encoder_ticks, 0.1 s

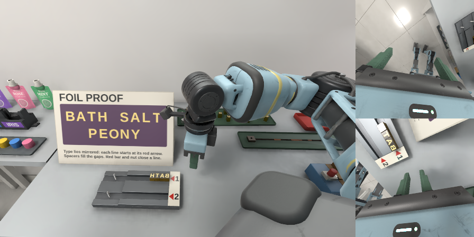R joints 114 66 -77 131 91 -96 27, 395 -280 880, 0 1 -100, 61 -79 -1, 26. L joints 157 48 -85 115 126 -107 74, 380 209 1106, -1 0 -100, 0 -100 0, 110. Torso joints 337. Base. Head -40 38. Camera 203 -56 1250, 60 -51 -61, -65 -76 0
3345,2800,1170,3538,3088,958,2353,26,3831,2595,1078,3358,3479,836,2885,110,337,0,0,2048,1591,2478

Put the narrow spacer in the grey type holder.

3331,2919,1181,3548,3099,974,2319,26,3830,2595,1077,3358,3477,836,2884,110,338,0,0,2048,1592,2478
